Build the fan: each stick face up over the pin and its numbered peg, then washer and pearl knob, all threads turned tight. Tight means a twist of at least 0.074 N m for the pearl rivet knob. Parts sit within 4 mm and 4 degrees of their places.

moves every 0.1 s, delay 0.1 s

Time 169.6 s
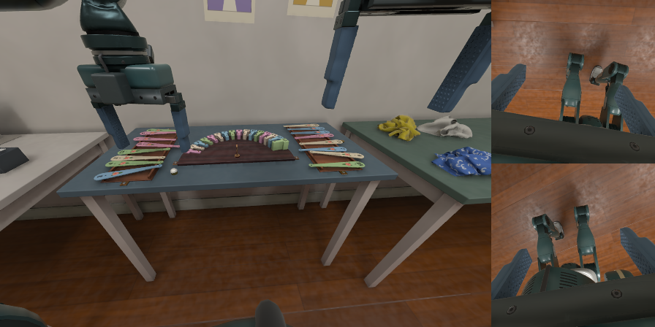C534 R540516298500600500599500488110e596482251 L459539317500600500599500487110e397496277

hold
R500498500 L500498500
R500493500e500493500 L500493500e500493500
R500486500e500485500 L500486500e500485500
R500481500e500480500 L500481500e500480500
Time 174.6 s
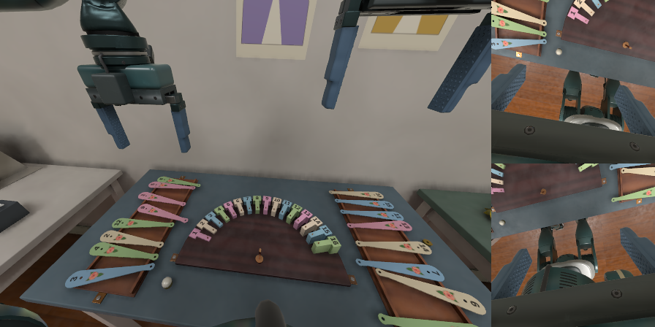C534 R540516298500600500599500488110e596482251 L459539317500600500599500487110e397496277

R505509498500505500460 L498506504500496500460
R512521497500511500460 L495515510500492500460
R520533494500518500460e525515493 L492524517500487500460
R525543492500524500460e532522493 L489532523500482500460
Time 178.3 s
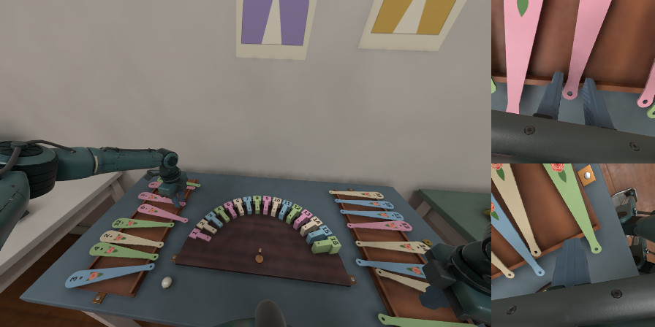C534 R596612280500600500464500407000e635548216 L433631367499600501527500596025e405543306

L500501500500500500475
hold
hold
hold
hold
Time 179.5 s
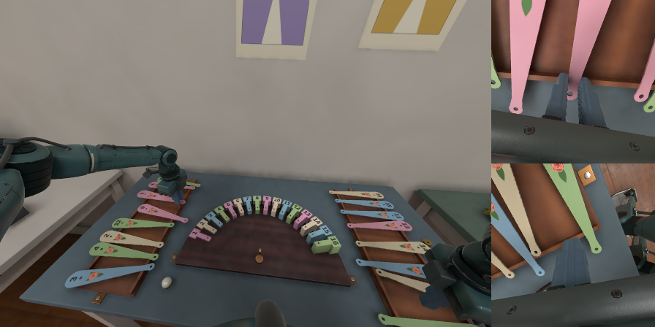C534 R596612280500600500464500407000e635548216 L433627367499600501527500596014e404542306

L519463486
L529472479500501502500
L536484474501502503500
L539493472501502503500
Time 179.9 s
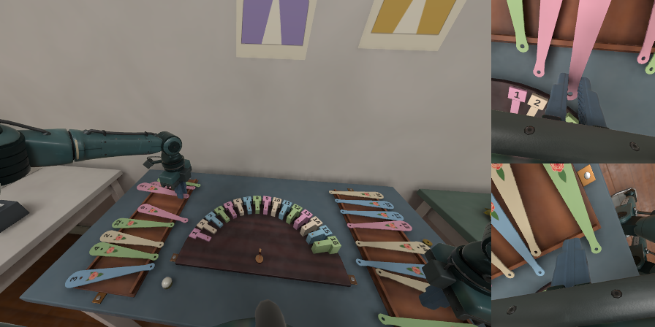C534 R596612280500600500464500407000e635548216 L443613360497600502528499596014e402533303

L540498471501502502500e512491506
L540500471501502502500e517489508
L540500472501502503500
L540500471500502503500
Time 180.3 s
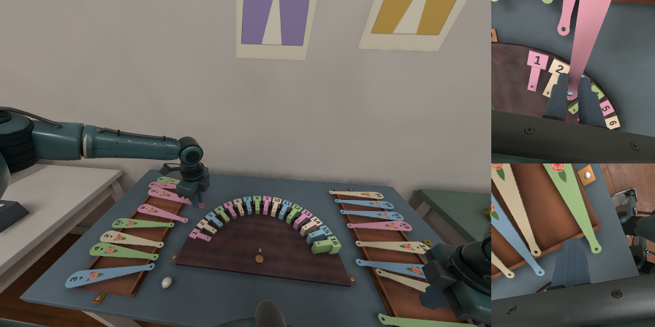C534 R596612280500600500464500407000e635548216 L461612347493600504532498595014e407529306

L540500471500502502500
L540500472501501502500
L541500472501501503500e535494511
L540500471501502503500e538494510
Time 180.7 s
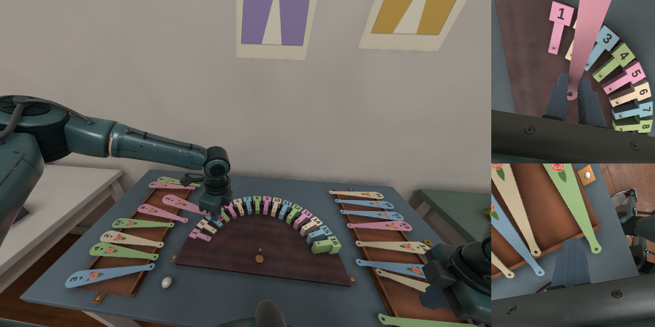C534 R596612280500600500464500407000e635548216 L480612334489599506534499594014e419527310

L540500471501502502500e538495508
L540501471501502502500
L538502473500502503500
L535503476500502502500
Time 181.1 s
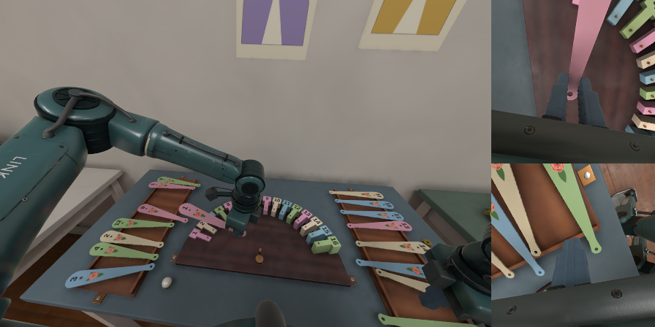C534 R596612280500600500464500407000e635548216 L497612321485599508537499593014e436525314

L527506481500501501500
L516509488
L508507494500500500500
hold
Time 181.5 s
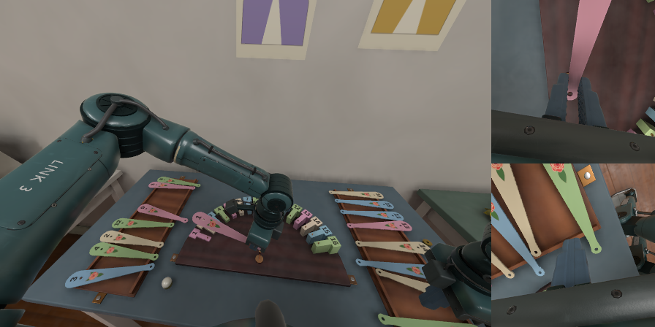C534 R596612280500600500464500407000e635548216 L507615314483598508538499592014e450527315

L500501500
hold
hold
L500503500500501500500
L500506500
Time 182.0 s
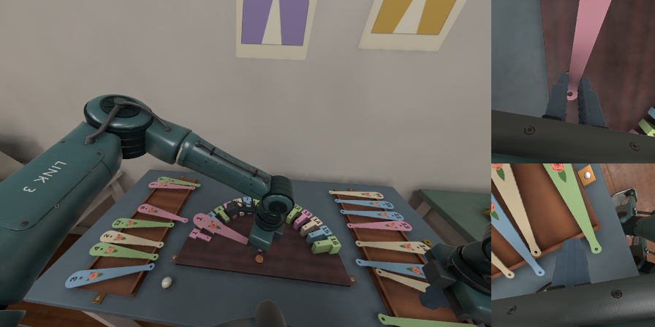C534 R596612280500600500464500407000e635548216 L508616314483598508538499592014e451528315

L500508501
L500508500
L500509500
L500509500
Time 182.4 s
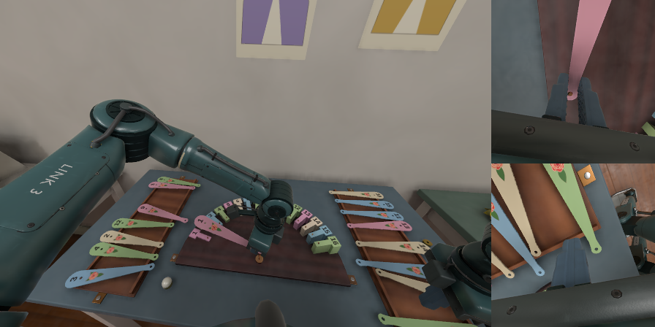C534 R596612280500600500464500407000e635548216 L508619314483598508539499592014e451530315

hold
hold
hold
hold
L500510500498500496500e495504501
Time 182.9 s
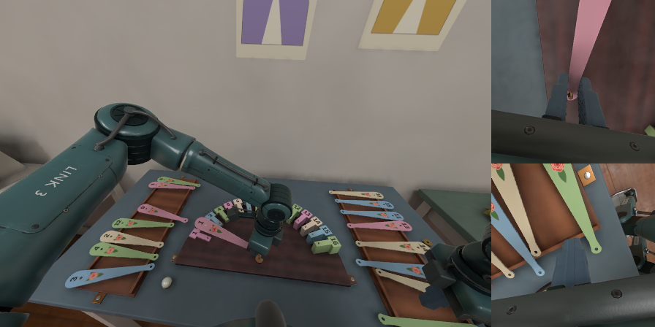C534 R596612280500600500464500407000e635548216 L508621314483598508539499592014e452531316

L500519500496500491500
L499521500496500490500
L499518501497500491500
L500513501498500493500
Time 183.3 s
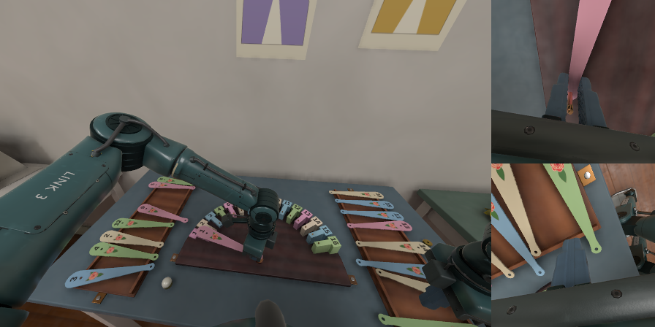C534 R596612280500600500464500407000e635548216 L507628314495600503539499592014e447535317

L500508500498500496500
hold
hold
L500500500500500500511
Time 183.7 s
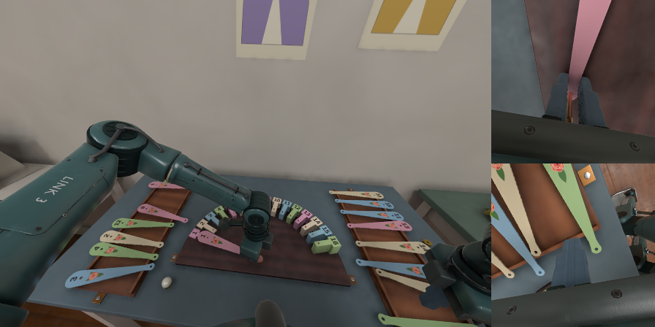C534 R596612280500600500464500407000e635548216 L507631314500600501539499592014e443539317

hold
hold
hold
L500499500
L500490500
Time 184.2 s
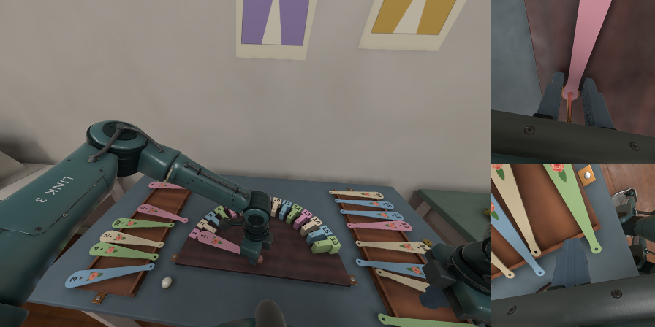C534 R596612280500600500464500407000e635548216 L507631314500600501539499592025e443539317

L500479500
L498467501
L493460501e487474495
L478467502500499500500e474476493
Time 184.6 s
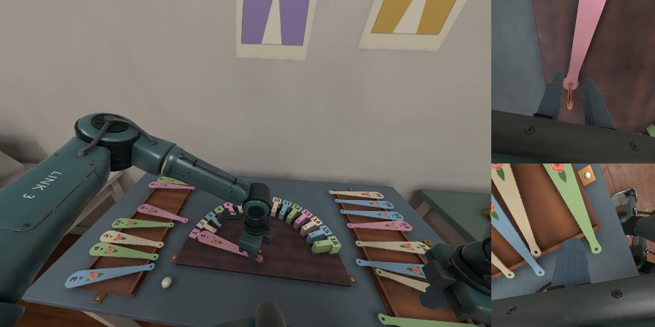C534 R596612280500600500464500407000e635548216 L507622314500600501539499592025e440534316

L463480504500497500500e461485491
L454490506500496500500e455492488
L451496506500496501500e453495485
L451499506500496501500e453498482
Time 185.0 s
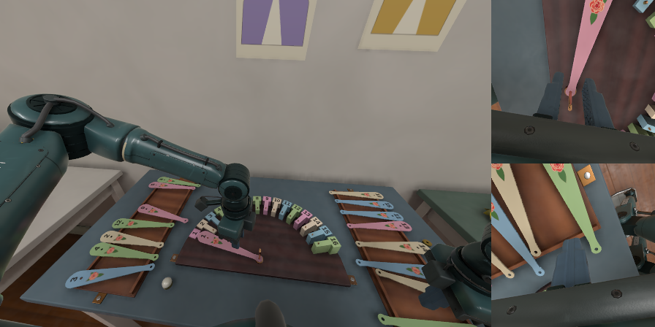C534 R596612280500600500464500407000e635548216 L493612316501600501535499594025e425526312

L451500507500496500500e454501479
L451501506499496500500e458503477
L451500506499496501500e459503474
L452500506500496501500
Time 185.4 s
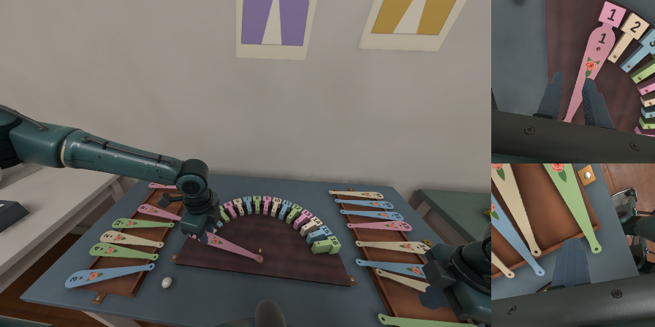C534 R596612280500600500464500407000e635548216 L471612319501600501529499596025e404526303

L452500506500496501500e461515469
L451501506500496501500
L451502507500497500500
L453507507500497500500e474518468
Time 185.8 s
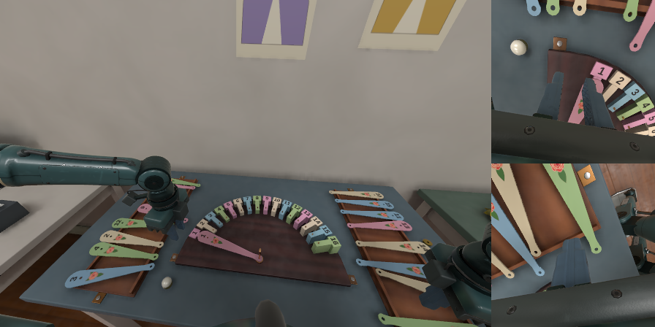C534 R596612280500600500464500407000e635548216 L449612321500600500523500597025e386532289

L456514506500496501500e479519472
L467523504500497501500e488514483
L480528503500498500500
L491525502
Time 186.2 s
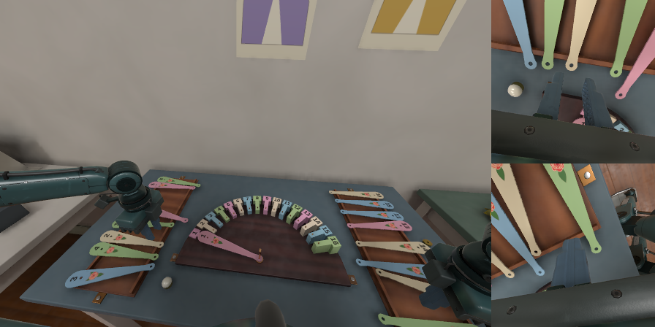C534 R596612280500600500464500407000e635548216 L431618324500600500519500598025e377539277

L497517501e500509501
Re501499500 L500509500
hold
hold
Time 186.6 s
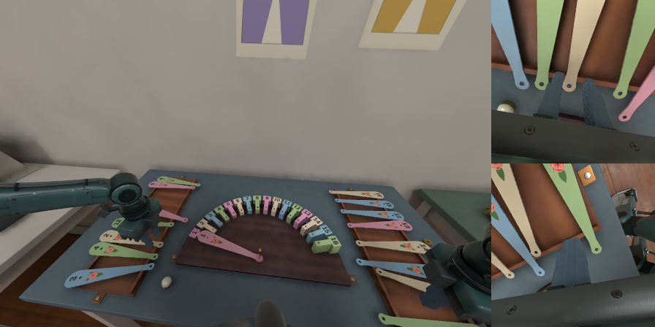C534 R596612280500600500464500407000e635548216 L428626324500600500518500598025e377542277

hold
L501504499
L501508498
L501509499
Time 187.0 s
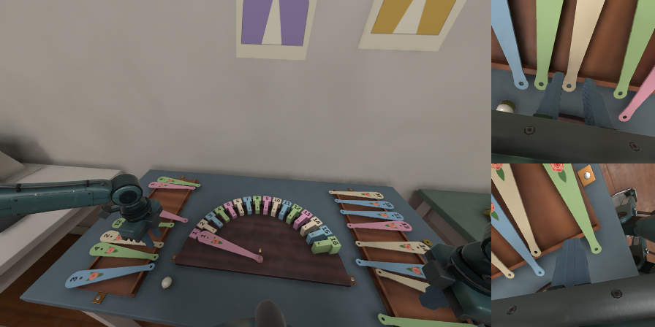C534 R596612280500600500464500407000e635548216 L428627324500600500518500598025e377542278

L500508500
L500507500
L500506500
L500504500
